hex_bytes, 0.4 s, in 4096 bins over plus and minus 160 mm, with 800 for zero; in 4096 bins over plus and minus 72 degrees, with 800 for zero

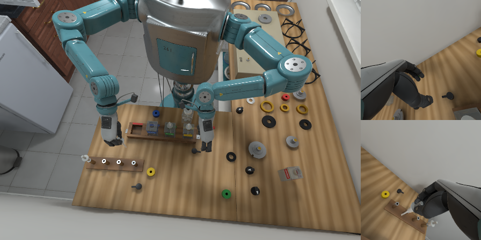R -235 653 226, 0 100 0, -14 0 -99, 0, tips 15 38 124, 24 57 125, 6 50 125. L 98 716 241, -1 100 -2, -22 2 98, 54, tips 15 -13 124, 24 -81 126, 7 -81 125. Base. Camera 893, 1 90 43, 100 -1 0

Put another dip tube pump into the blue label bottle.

A7E449765800801753FFF8008008007FF7EF7FA80080080068C4229F47EF7FA86F702800800800800800800800800800800800800
